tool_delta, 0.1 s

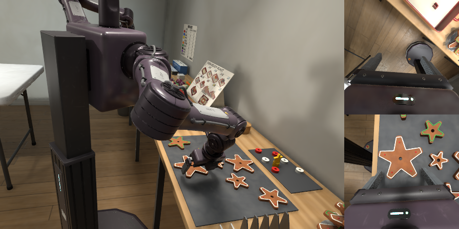R 150 517 692, -17 88 44, 93 -1 37, 110. L -252 300 1360, 0 100 0, 72 0 -69, 110. Base. Camera 555, 4 40 91, 100 -10 0

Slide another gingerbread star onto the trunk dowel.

R498500503500500500501 L500500500 B500500500
